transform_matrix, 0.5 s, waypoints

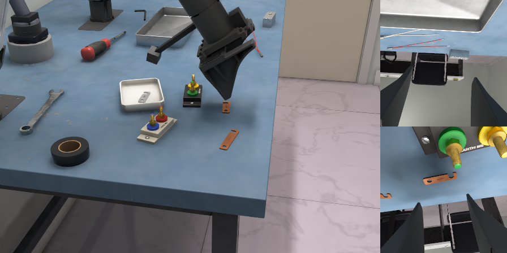R 487 -174 44, 53 6 -84, -10 100 1, 57. L 292 292 121, 76 -5 -65, 15 98 10, 75. Camera 582 -931 410, -18 84 -51, 98 20 -1
right matrix: -0.840 -0.098 0.533 0.487 -0.079 0.995 0.058 -0.174 -0.536 0.007 -0.844 0.044; gripper: 0.057
left matrix: -0.631 0.149 0.761 0.292 0.175 0.983 -0.048 0.292 -0.756 0.103 -0.647 0.121; gripper: 0.075

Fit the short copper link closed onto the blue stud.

right matrix: -0.865 -0.100 0.492 0.487 -0.089 0.995 0.047 -0.175 -0.494 -0.003 -0.870 0.014; gripper: 0.056
